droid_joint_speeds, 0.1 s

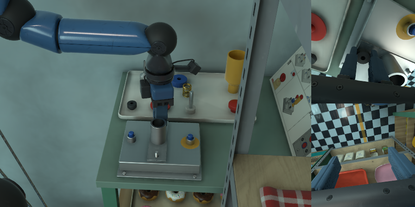R joints 20 -12 119 0 -107 -20, 341 -310 161, 0 0 -100, 0 100 0, 94. L joints 1 4 85 0 -89 -166, 459 221 63, 0 0 -100, 26 -97 0, 25. Torso joints 845. Base. Camera 518 -503 682, -7 78 -62, 100 9 -1

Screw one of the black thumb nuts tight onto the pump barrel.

[0.00, 0.00, 0.00, 0.00, 0.00, 0.00, 0.00, 0.00, 0.00, 0.00, 0.00, 0.00, 0.00, 0.57, 0.000, 0.000, 0.000, 0.00]
